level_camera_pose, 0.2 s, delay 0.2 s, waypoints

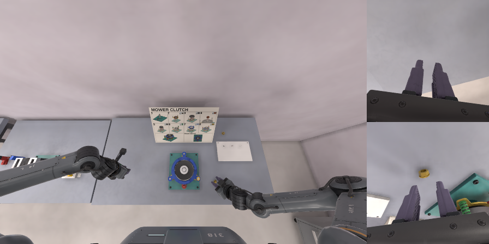R 203 848 -44, -28 91 30, -76 -1 -65, 32. L -326 743 21, 0 100 0, 87 0 -50, 20. Base. Head 0 67. Camera 901, 0 92 39, 100 0 0
R551712239472591530424499435032 L418686255500600500587500450020 B500500500 E500500

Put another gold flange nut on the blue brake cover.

R552712239461581545424500434032 L419686255500600500587500450020
